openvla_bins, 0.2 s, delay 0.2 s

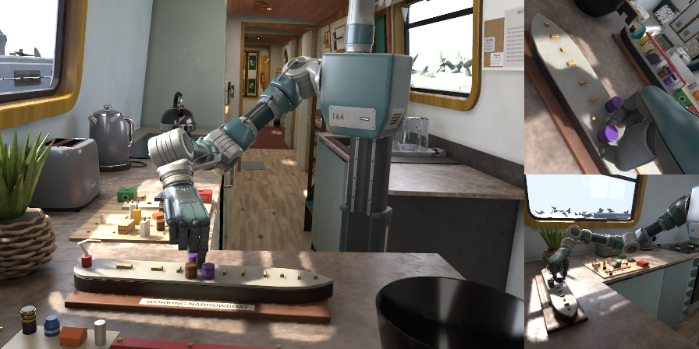R -126 158 895, -2 98 19, 43 18 -88, 11, tips 15 29 124, 16 65 125, 7 45 63, -10 43 56, -22 42 51. Base. Camera 419, 4 -98 -21

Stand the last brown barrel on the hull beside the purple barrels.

123 108 138 128 128 128 51 128 128 128 127 128 128 127 128 131 128 127 131 128 127 132 128 128 128
